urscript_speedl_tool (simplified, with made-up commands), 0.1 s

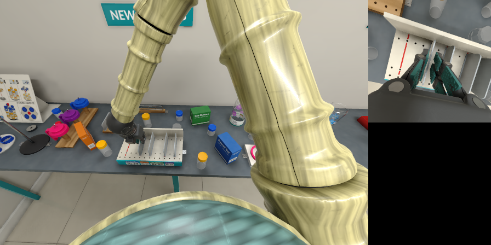R -221 569 422, 1 93 38, 100 1 -3, 15. Base. Camera 682, 0 73 68, 100 0 0

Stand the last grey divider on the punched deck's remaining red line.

speedl(in_tool([0.094, -0.079, -0.084, 0.00, 0.00, 0.00]), a=5)
rq_move(221)
set_base([0.000, 0.000, 0.00])
